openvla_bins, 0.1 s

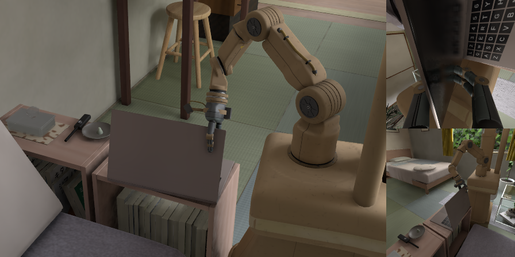R 48 55 1436, -12 99 -1, 21 4 98, 0, tips 0 -5 119, 10 10 122, -10 10 122. Camera 1066, 3 -85 -53

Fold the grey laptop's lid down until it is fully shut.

129 128 131 124 127 129 0 128 128 128 128 128 128 128 128 128
